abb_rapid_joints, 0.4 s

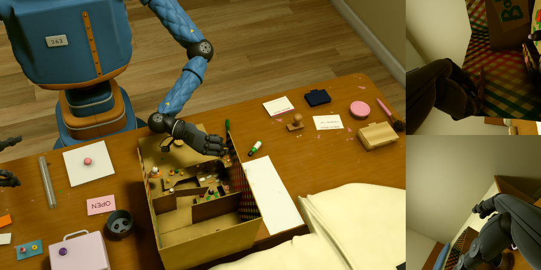R joints 12 19 9 108 88 -44 40, 556 -228 1009, 26 96 14, 97 -25 -6, 96, tips 17 -13 122, 29 106 124, 6 107 125, -18 107 121. L joints 54 33 -73 86 -32 -99 46, 616 365 874, 16 92 -36, -89 -3 -45, 0, tips 16 -35 123, 25 -59 125, 6 -44 75, -13 -40 67. Torso joints 326. Camera 1321 21 1977, -56 22 -80, 33 94 2
T_ROB_R: MoveAbsJ [12.3,19.1,9.1,107.8,88.0,-44.4,40.5], vmax, fine, tool0;
T_ROB_R: g_MoveTo 96.0;
T_ROB_R: Set_thumb [16.8,-12.7,121.9];
T_ROB_R: Set_index [29.1,105.9,123.5];
T_ROB_R: Set_middle [5.6,107.0,124.6];
T_ROB_R: Set_ring [-18.0,106.8,121.1];
T_ROB_L: MoveAbsJ [53.9,32.6,-72.7,85.6,-31.9,-98.8,45.7], vmax, fine, tool0;
T_ROB_L: g_MoveTo 0.0;
T_ROB_L: Set_thumb [16.3,-35.0,123.5];
T_ROB_L: Set_index [24.6,-59.1,125.0];
T_ROB_L: Set_middle [5.6,-43.7,74.8];
T_ROB_L: Set_ring [-13.1,-40.4,66.8];
Set_torso [326.2];

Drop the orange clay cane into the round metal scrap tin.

T_ROB_L: MoveAbsJ [51.4,32.1,-73.9,83.9,-40.5,-99.9,55.9], vmax, fine, tool0;
T_ROB_L: Set_thumb [17.1,-39.2,122.5];
T_ROB_L: Set_index [24.5,-54.2,123.5];
T_ROB_L: Set_middle [5.6,-43.7,72.8];
T_ROB_L: Set_ring [-13.1,-40.4,64.8];
